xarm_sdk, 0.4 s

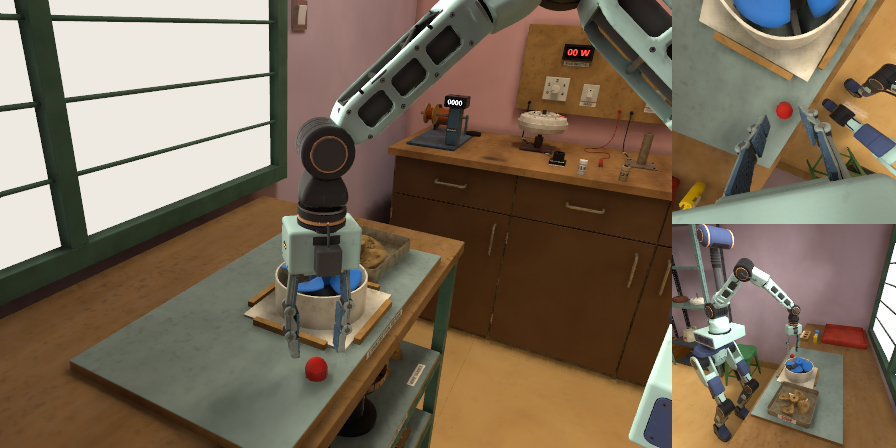R 484 216 83, 0 1 -100, -57 -82 -1, 54. Base. Camera 93 664 510, 58 -71 -39, -76 -64 4
arm.set_servo_cartesian([484.4, 216.1, 82.5, -179.6, 0.0, -34.7])
arm.set_gripper_position(331)
base.move(0.0, 0.0, 0.0)

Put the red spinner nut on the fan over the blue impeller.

arm.set_servo_cartesian([483.3, 215.1, 49.6, -179.6, 0.0, -34.8])
base.move(-0.2, 0.0, 0.0)
